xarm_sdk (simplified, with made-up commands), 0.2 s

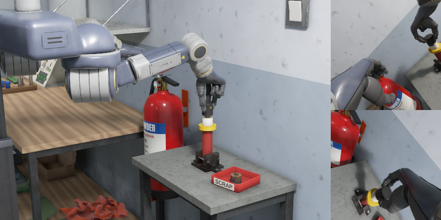R 613 15 207, 0 0 -100, 93 38 0, 27, tips 15 24 124, 24 65 125, 7 67 125, -10 43 56, -22 42 51. L 527 249 282, 34 2 -94, -91 24 -33, 56, tips 15 -11 124, 21 -82 125, 4 -82 125, -12 -83 122, -28 -85 109. Base. Camera -450 -1202 620, 57 78 -25, 80 -60 -2
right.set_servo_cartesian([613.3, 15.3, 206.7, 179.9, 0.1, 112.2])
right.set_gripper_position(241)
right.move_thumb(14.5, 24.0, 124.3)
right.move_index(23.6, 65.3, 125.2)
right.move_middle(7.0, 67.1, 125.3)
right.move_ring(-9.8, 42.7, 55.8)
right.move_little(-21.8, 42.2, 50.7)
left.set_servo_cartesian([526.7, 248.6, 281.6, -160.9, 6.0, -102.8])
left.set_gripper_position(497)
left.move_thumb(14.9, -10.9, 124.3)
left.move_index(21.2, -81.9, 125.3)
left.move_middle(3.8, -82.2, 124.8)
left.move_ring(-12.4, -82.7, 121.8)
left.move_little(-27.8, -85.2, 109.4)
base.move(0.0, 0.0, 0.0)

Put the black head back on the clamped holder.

right.set_servo_cartesian([614.1, 16.4, 205.9, 180.0, 0.2, 95.8])
right.set_gripper_position(111)
right.move_thumb(18.2, 45.0, 118.3)
right.move_index(22.3, 55.4, 122.3)
right.move_middle(6.5, 56.9, 121.8)
right.move_ring(-10.0, 43.0, 55.7)
right.move_little(-21.2, 41.8, 50.8)
left.set_servo_cartesian([527.0, 248.6, 281.7, -160.9, 6.0, -102.8])
left.set_gripper_position(495)
left.move_thumb(14.9, -11.0, 124.3)
left.move_index(21.2, -82.2, 125.1)
left.move_middle(3.9, -81.7, 125.3)
left.move_ring(-12.4, -82.7, 121.2)
left.move_little(-27.0, -84.6, 108.7)
base.move(0.1, 0.0, 0.0)
